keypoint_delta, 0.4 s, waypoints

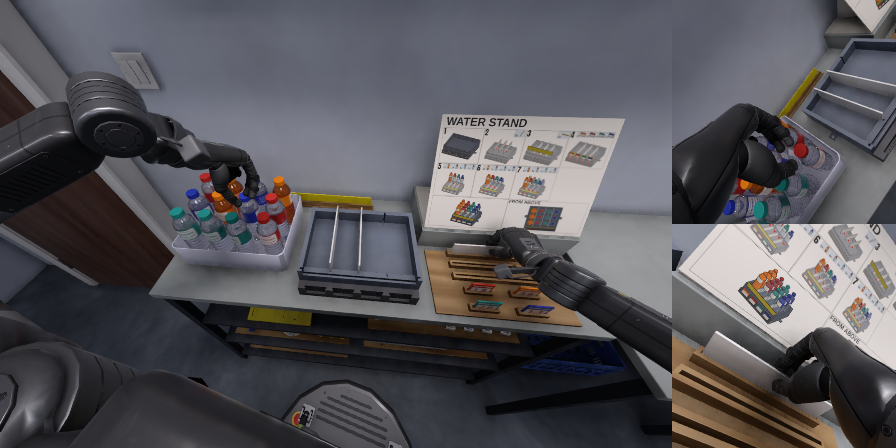R 430 528 383, 5 90 43, 9 -44 90, 3, tips 15 38 125, 24 55 127, 6 56 126, -10 41 66, -22 39 59. L -194 304 355, 0 100 0, -51 0 -86, 16, tips 15 -31 125, 24 -62 125, 6 -62 125, -10 -40 66, -21 -39 60. Base. Head 19 45. Camera 587, -1 74 67, 100 2 0

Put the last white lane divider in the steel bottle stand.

R501489510498506480497513473t502514495i498492497m500495498r500500497l501501498 L500500500498500496503500504t500500500i500500501m500500500r500500500l500500500 B500500500
